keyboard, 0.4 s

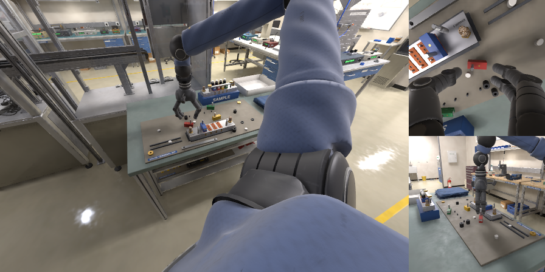R -98 492 680, 0 100 0, -99 0 15, 64, tips 0 -44 176, 15 42 178, -15 43 178. Base. Head -48 44. Camera 586, 0 70 72, 100 0 0

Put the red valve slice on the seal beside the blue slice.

> f39 s1
